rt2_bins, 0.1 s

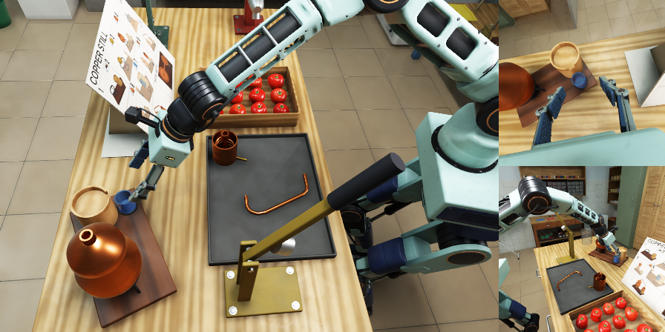R 760 205 940, 53 19 -83, 36 -93 1, 81. Base. Camera 479 588 1597, 5 -58 -81, -98 -17 6

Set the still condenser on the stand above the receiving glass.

0 115 117 132 128 125 116 85 128 128 128
